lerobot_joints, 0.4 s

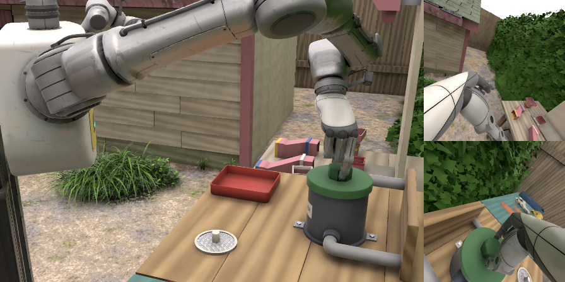R joints 107 54 -115 86 -80 98 -29, 595 -293 149, 0 0 -100, -31 -95 0, 25, tips 14 23 134, 15 79 135, 7 48 68, -11 47 60. L joints -20 54 60 141 72 -82 89, 402 541 289, 63 -53 -57, -60 -80 8, 104, tips 9 10 133, 25 -112 135, 7 -113 135, -11 -113 131. Torso joints 637. Base. Camera 95 -1065 535, 27 90 -35, 96 -29 -1
{"right_j1.pos": 107.4, "right_j2.pos": 54.1, "right_j3.pos": -114.7, "right_j4.pos": 85.6, "right_j5.pos": -80.2, "right_j6.pos": 98.2, "right_j7.pos": -29.1, "right_grip.pos": 24, "right_thumb_x.pos": 14.0, "right_thumb_y.pos": 22.7, "right_thumb_z.pos": 133.9, "right_index_x.pos": 15.2, "right_index_y.pos": 78.7, "right_index_z.pos": 135.1, "right_middle_x.pos": 6.9, "right_middle_y.pos": 48.4, "right_middle_z.pos": 68.0, "right_ring_x.pos": -10.8, "right_ring_y.pos": 46.8, "right_ring_z.pos": 60.3, "left_j1.pos": -19.7, "left_j2.pos": 54.3, "left_j3.pos": 60.4, "left_j4.pos": 141.5, "left_j5.pos": 71.7, "left_j6.pos": -82.1, "left_j7.pos": 89.5, "left_grip.pos": 100, "left_thumb_x.pos": 8.8, "left_thumb_y.pos": 9.9, "left_thumb_z.pos": 133.1, "left_index_x.pos": 24.9, "left_index_y.pos": -112.5, "left_index_z.pos": 134.8, "left_middle_x.pos": 6.5, "left_middle_y.pos": -112.5, "left_middle_z.pos": 135.3, "left_ring_x.pos": -11.4, "left_ring_y.pos": -113.3, "left_ring_z.pos": 131.3, "t1.pos": 637.1, "forward.pos": 0.0, "left.pos": 0.0, "turn_left.pos": 0.0}

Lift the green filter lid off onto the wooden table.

{"right_j1.pos": 110.7, "right_j2.pos": 64.6, "right_j3.pos": -112.8, "right_j4.pos": 105.7, "right_j5.pos": -103.3, "right_j6.pos": 80.4, "right_j7.pos": -62.0, "right_grip.pos": 9, "right_thumb_x.pos": 15.0, "right_thumb_y.pos": 58.5, "right_thumb_z.pos": 121.9, "right_index_x.pos": 21.9, "right_index_y.pos": 40.1, "right_index_z.pos": 121.1, "right_middle_x.pos": 6.9, "right_middle_y.pos": 47.6, "right_middle_z.pos": 68.5, "right_ring_x.pos": -10.8, "right_ring_y.pos": 46.1, "right_ring_z.pos": 60.6, "left_j1.pos": -19.6, "left_j2.pos": 54.4, "left_j3.pos": 60.2, "left_j4.pos": 141.4, "left_j5.pos": 71.6, "left_j6.pos": -82.1, "left_j7.pos": 89.5, "left_grip.pos": 100, "left_thumb_x.pos": 8.8, "left_thumb_y.pos": 9.9, "left_thumb_z.pos": 133.1, "left_index_x.pos": 24.9, "left_index_y.pos": -112.5, "left_index_z.pos": 134.8, "left_middle_x.pos": 6.5, "left_middle_y.pos": -112.5, "left_middle_z.pos": 135.3, "left_ring_x.pos": -11.4, "left_ring_y.pos": -113.3, "left_ring_z.pos": 131.3, "t1.pos": 637.0, "forward.pos": 0.1, "left.pos": 0.0, "turn_left.pos": 0.0}
